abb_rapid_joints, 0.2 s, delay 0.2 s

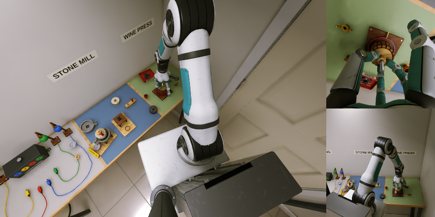R joints 6 36 112 0 32 -84, 545 -50 81, 0 0 -100, 21 98 0, 23, tips 0 -18 146, 89 -29 145, 13 17 147, -11 16 147, -89 -29 145. Torso joints 773. Camera 2 163 850, 43 -17 -89, -37 -93 0
MoveAbsJ [6.0,35.6,112.3,-0.2,32.0,-83.8], vmax, fine, tool0;
g_MoveTo 23.5;
Set_thumb [0.0,-18.4,146.4];
Set_index [89.1,-29.1,144.9];
Set_middle [13.0,17.2,146.5];
Set_ring [-11.0,15.8,146.6];
Set_little [-89.2,-29.1,144.9];
Set_torso [773.1];

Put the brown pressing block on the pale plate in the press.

MoveAbsJ [6.4,30.3,110.2,-0.3,39.4,-75.3], vmax, fine, tool0;
g_MoveTo 44.4;
Set_thumb [0.0,-29.1,146.4];
Set_index [108.4,-35.2,132.7];
Set_middle [17.4,24.5,146.5];
Set_ring [-17.1,24.0,146.7];
Set_little [-107.8,-34.9,133.2];
